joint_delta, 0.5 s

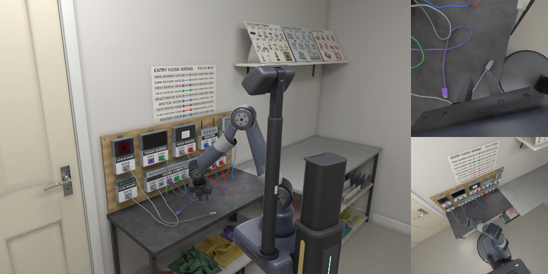R joints -44 31 104 -33 52 112, 395 193 103, 28 -33 -90, -71 -70 4, 32. Torso joints 442. Base. Camera -827 844 820, 85 -46 -27, -48 -88 0

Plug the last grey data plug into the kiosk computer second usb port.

R535560429537637739500 B500500500
